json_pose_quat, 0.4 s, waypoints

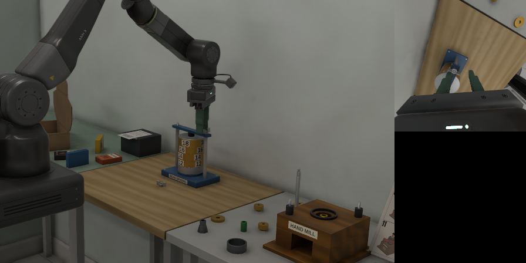R 621 -69 182, 0 0 -100, -87 -49 0, 40. Base. Camera -674 -1419 658, 66 70 -25, 73 -68 3
{"arm": {"position": [0.621, -0.069, 0.182], "rotation": [0.002, 0.864, -0.504, -0.001], "gripper": 0.040}, "base": [0.000, 0.000, 0.000]}

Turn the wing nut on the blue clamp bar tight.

{"arm": {"position": [0.637, -0.069, 0.176], "rotation": [0.001, 0.864, -0.504, 0.000]}}
